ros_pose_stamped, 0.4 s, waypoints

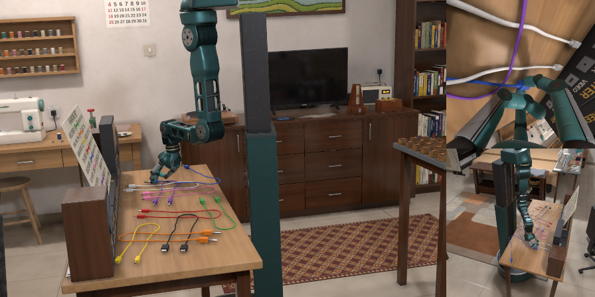R 336 -213 13, 57 -9 -82, 81 -14 58, 23, tips 0 30 106, 13 7 149, -13 7 149. Base. Camera -52 1838 628, 5 -97 -23, -100 -4 -5
pose: {position: {x: 0.3364, y: -0.2128, z: 0.0129}, orientation: {x: 0.729, y: 0.614, z: 0.197, w: 0.229}}
gripper: {position: 0.0229}
thumb: {thumb_x: 0.0000, thumb_y: 0.0297, thumb_z: 0.1060}
index: {index_x: 0.0128, index_y: 0.0074, index_z: 0.1492}
middle: {middle_x: -0.0128, middle_y: 0.0074, middle_z: 0.1493}
base: {forward: 0.0000, left: 0.0000, turn_left: 0.000}

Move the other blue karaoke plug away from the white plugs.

pose: {position: {x: 0.2927, y: -0.2048, z: 0.0257}, orientation: {x: 0.730, y: 0.614, z: 0.197, w: 0.229}}
gripper: {position: 0.0079}
thumb: {thumb_x: 0.0000, thumb_y: 0.0298, thumb_z: 0.1068}
index: {index_x: -0.0048, index_y: -0.0024, index_z: 0.1377}
middle: {middle_x: 0.0048, middle_y: -0.0024, middle_z: 0.1377}
base: {forward: -0.0001, left: 0.0000, turn_left: 0.000}
